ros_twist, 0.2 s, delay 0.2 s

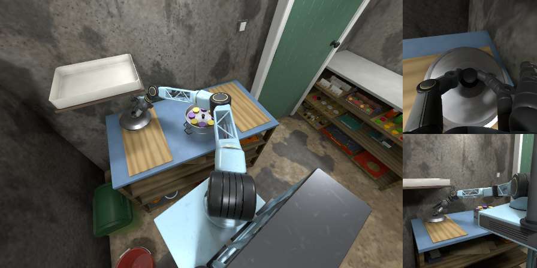R 972 45 83, 40 64 -66, 86 -50 4, 24, tips 0 -25 174, 30 113 167, 0 22 177, -30 114 165. Camera 0 158 925, 48 -37 -80, -61 -79 0

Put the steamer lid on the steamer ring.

twist: {linear: {x: -0.107, y: -0.207, z: 0.023}, angular: {x: 0.00, y: 0.00, z: 0.00}}
gripper: {position: 0.009}
thumb: {thumb_x: 0.000, thumb_y: 0.000, thumb_z: 0.000}
index: {index_x: 0.000, index_y: -0.010, index_z: 0.006}
middle: {middle_x: 0.000, middle_y: 0.000, middle_z: 0.000}
ring: {ring_x: 0.000, ring_y: -0.022, ring_z: 0.017}
